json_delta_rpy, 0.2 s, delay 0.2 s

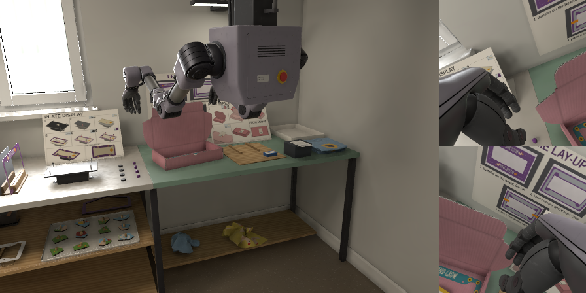R 651 -222 314, 2 22 -97, 98 -18 -2, 23, tips 15 28 124, 22 66 125, 5 66 125, -13 67 122, -32 68 110. L 710 207 305, -4 -16 -99, -100 1 3, 24, tips 15 -27 124, 22 -66 125, 5 -66 126, -13 -67 122, -32 -68 110. Base. Camera -953 776 610, 80 -52 -29, -55 -84 -2

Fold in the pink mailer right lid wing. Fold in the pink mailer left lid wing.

{"right": {"grip": 0.25}, "base": {"forward": -0.3, "left": 0.8, "turn_left": 0.0}}
